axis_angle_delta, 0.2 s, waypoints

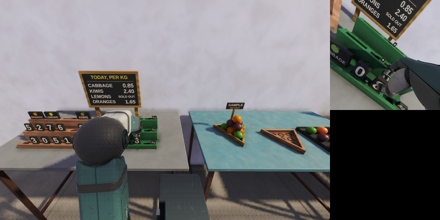R 120 -563 81, 8 -7 -99, -2 -100 7, 13, tips 15 32 125, 24 60 126, 7 61 125. Base. Head -90 28. Camera -60 81 630, 0 -88 -47, -100 0 0

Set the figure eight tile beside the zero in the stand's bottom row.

position: 0.0 0.0 1.2; rotation: -0.20 -0.74 0.64 0.2; gripper: 3.3; thumb: 0.0 -0.9 0.0; index: 0.1 1.0 0.0; middle: 0.0 0.9 0.0
base: 0.0 0.0 0.0
